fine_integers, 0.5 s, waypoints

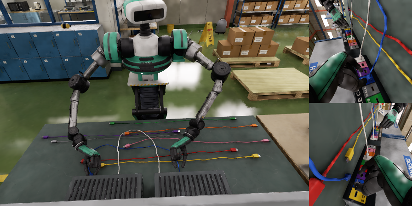R 604 -284 41, 80 1 -59, 0 100 1, 12, tips 15 27 124, 15 66 126, 6 43 74, -10 40 66, -21 39 59. L 598 145 67, 81 0 -58, 1 100 1, 9, tips 15 -30 124, 15 -64 125, 7 -43 74, -10 -40 66, -22 -39 60. Base. Camera 1079 38 795, -81 0 -59, 2 100 -3
60361,-28417,4067,33,22065,121,1214,1509,2733,12431,1537,6577,12571,641,4318,7410,-1002,3993,6552,-2115,3944,5924,59843,14522,6675,138,21928,51,853,1485,-2998,12441,1528,-6361,12543,652,-4341,7422,-954,-4037,6556,-2156,-3905,5960,0,0,0

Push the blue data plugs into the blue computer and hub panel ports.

60354,-28426,4075,35,22065,123,1202,1518,2777,12501,1591,6559,12565,634,4321,7371,-1007,3999,6571,-2077,3947,5922,56748,14517,8917,208,22570,-43,869,1486,-3013,12439,1522,-6423,12543,648,-4345,7352,-962,-4024,6491,-2144,-3913,5963,15,-3,-1
